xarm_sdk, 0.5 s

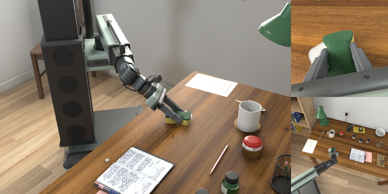R 288 -677 23, 71 -31 -63, -40 -92 1, 44. Camera 4 -1706 757, 12 85 -52, 99 -16 -3
arm.set_servo_cartesian([288.5, -677.1, 22.5, 179.3, -50.8, -22.8])
arm.set_gripper_position(343)

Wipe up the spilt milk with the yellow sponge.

arm.set_servo_cartesian([317.5, -610.5, 21.4, 180.1, -50.6, -23.1])
arm.set_gripper_position(320)
